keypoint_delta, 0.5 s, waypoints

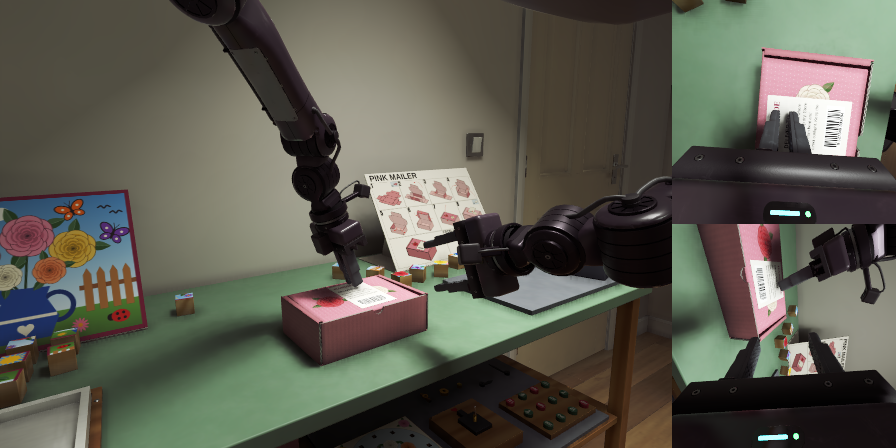R 159 181 619, -49 36 80, -19 -93 30, 60. L 25 233 729, 29 94 18, 53 0 -85, 10. Base. Camera 323, -1 17 99, 100 3 0

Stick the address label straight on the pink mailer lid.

R513483501505513489500518498 L518503469500499501500499501 B500500500
